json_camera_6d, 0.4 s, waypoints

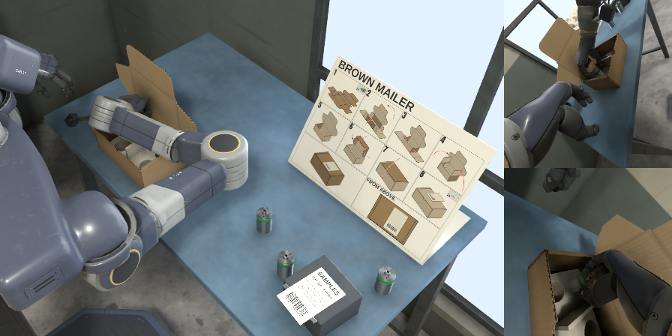R -301 -107 1437, 15 50 85, -5 -86 51, 26, tips 15 26 124, 24 69 125, 6 65 125, -10 43 56, -22 42 51. L -500 -192 1431, 20 53 82, -98 3 21, 45, tips 15 -17 125, 24 -77 125, 6 -77 126, -10 -40 66, -21 -39 60. Base. Camera 1864, 0 -67 -75
{"right": {"position": [-0.301, -0.107, 1.437], "rotation": [-0.987, 0.119, 0.109, -0.047, -0.857, 0.513], "gripper": 0.026, "thumb": [0.015, 0.026, 0.124], "index": [0.024, 0.069, 0.125], "middle": [0.006, 0.065, 0.125], "ring": [-0.010, 0.043, 0.056], "little": [-0.022, 0.042, 0.051]}, "left": {"position": [-0.500, -0.192, 1.431], "rotation": [-0.091, 0.846, -0.526, -0.976, 0.029, 0.215], "gripper": 0.045, "thumb": [0.015, -0.017, 0.125], "index": [0.024, -0.077, 0.125], "middle": [0.006, -0.077, 0.126], "ring": [-0.010, -0.040, 0.066], "little": [-0.021, -0.039, 0.060]}, "base": [0.000, 0.000, 0.000]}

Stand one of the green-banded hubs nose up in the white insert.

{"right": {"position": [-0.300, -0.105, 1.445], "rotation": [-0.986, 0.127, 0.111, -0.048, -0.843, 0.535], "gripper": 0.010, "thumb": [0.020, 0.065, 0.106], "index": [0.021, 0.045, 0.116], "middle": [0.006, 0.053, 0.120], "ring": [-0.010, 0.042, 0.056], "little": [-0.021, 0.041, 0.052]}, "left": {"position": [-0.501, -0.192, 1.431], "rotation": [-0.091, 0.846, -0.526, -0.976, 0.029, 0.215], "gripper": 0.046, "thumb": [0.015, -0.017, 0.125], "index": [0.024, -0.077, 0.125], "middle": [0.006, -0.077, 0.126], "ring": [-0.010, -0.040, 0.066], "little": [-0.021, -0.039, 0.059]}, "base": [0.000, 0.000, 0.000]}
